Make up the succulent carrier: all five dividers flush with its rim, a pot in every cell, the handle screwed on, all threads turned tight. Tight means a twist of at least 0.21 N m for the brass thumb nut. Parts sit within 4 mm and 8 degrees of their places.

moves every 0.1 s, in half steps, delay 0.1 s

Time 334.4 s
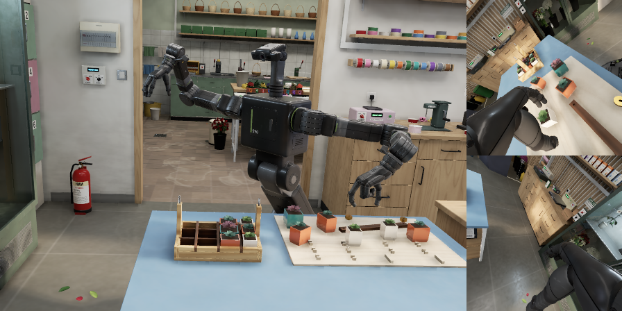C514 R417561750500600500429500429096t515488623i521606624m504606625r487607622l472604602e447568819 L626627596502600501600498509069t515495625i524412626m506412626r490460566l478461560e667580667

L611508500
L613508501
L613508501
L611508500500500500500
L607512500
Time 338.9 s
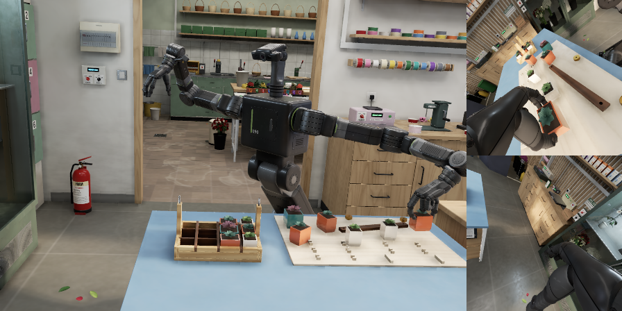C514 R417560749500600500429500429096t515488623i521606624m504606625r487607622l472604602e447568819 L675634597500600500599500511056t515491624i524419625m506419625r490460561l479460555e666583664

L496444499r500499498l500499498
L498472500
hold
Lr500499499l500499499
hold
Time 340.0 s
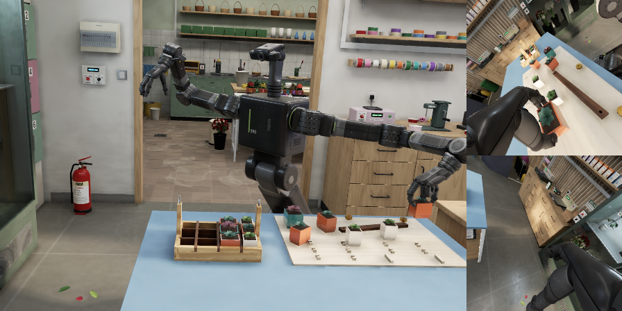C514 R412560746499600500431499428096t515488623i521606624m504606625r487607622l472604602e438568817 L673625601499600500599501513056t515491624i524419625m506419625r490458558l478458552e662579667

B535458529
B539454532
B542452535
B542452535
B542451535
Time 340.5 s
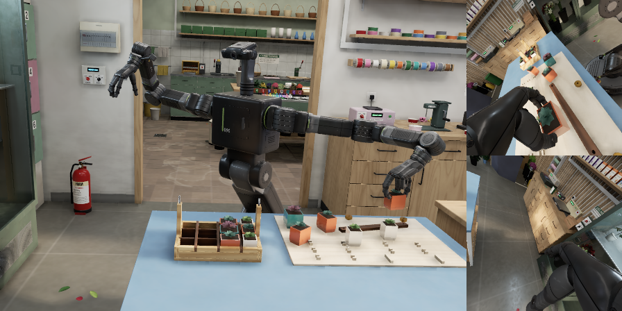C514 R378561732500600500439500420096t515488623i521606624m504606625r487607622l472604602e398568805 L655624617500600500597500524056t515491624i524419625m506419625r490458558l478458552e638579681

B540453533
L498496502 B537457530
B533462527
Lt499493500r500499499 B527468523
B521475518
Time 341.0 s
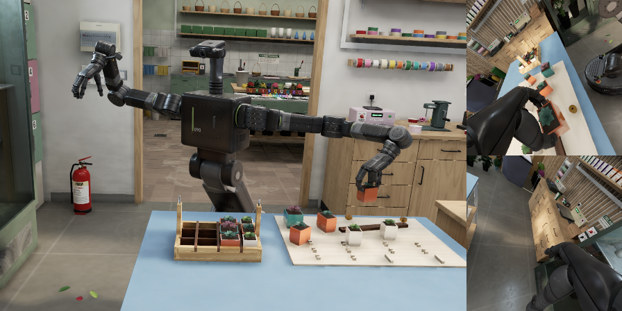C514 R346561713500600500450500414096t515488623i521606624m504606625r487607622l472604602e358568787 L635624632500600500593500536056t515491624i524419625m506419625r490458558l478458552e610579694

B514484512
B506492506
hold
hold
hold
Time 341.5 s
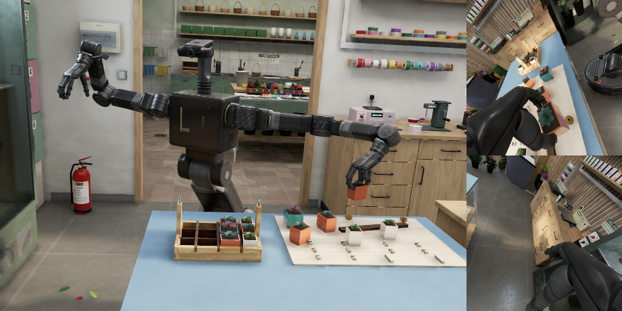C514 R337561705500600500453500412096t515488623i521606624m504606625r487607622l472604602e345568780 L629624636500600500592500540057t514491624i524419625m506419625r490457557l478458552e601579697

hold
hold
hold
hold
hold
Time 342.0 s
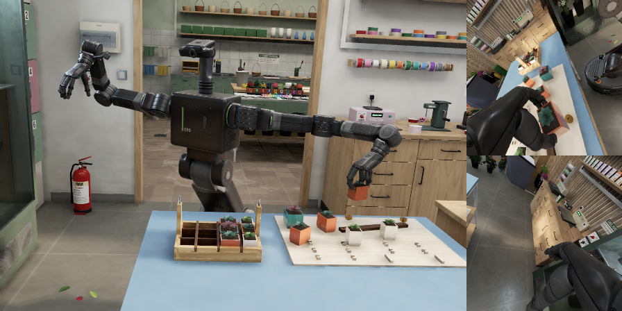C514 R337561705500600500453500412096t515488623i521606624m504606625r487607622l472604602e346568780 L629625636500600500592500540057t514491624i524419625m506419625r490457557l478458552e601579697

L481498493500498500500
L458496482500496500500
L429494471500492500500
R494502497 L410494464500490500500
L394496460500486500500
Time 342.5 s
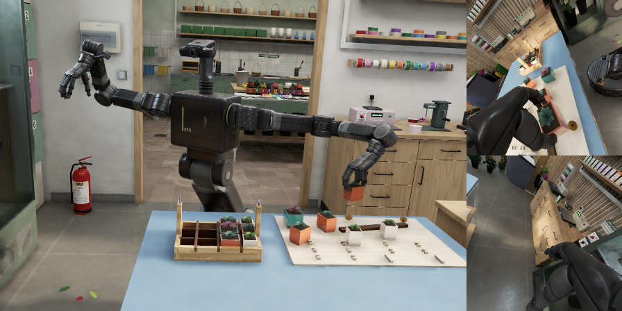C514 R338560705500600500453500412096t515488623i521606624m504606625r487607622l472604602e345568780 L622625633500600500591500542057t514491624i524419625m506419625r490457557l478458552e601580701

L393496458500484500500
L393494456500482500500t501493500
L393494456500480502500
L391496457500478502500
L389496455500476500500
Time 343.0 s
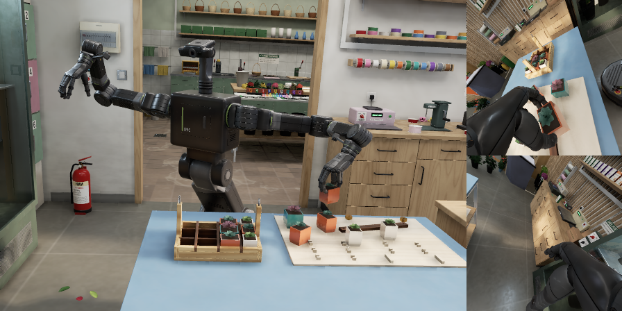C514 R338561705500600500453500412096t515488623i521606624m504606625r487607622l472604602e345568780 L596624622500600501584499555057t515491624i524419625m506419625r490457557l478458552e601581706

L393496456498472500500
L391496455498470500500
L393496458500468500500
L391496455500466502500e502480456
L393496456498464502500e499482445
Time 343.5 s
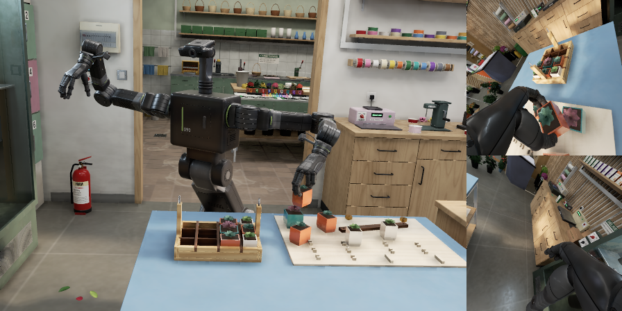C514 R337561705500600500453500412096t515488623i521606624m504606625r487607622l472604602e346568781 L569624611501600501568499573056t515491624i524419625m506419625r490457557l478458552e601576701

L393496456498464502500e495484431
L393496456500464500500e494488421
L391496455500464500500
L391494455500464500500
L391498455500466502500
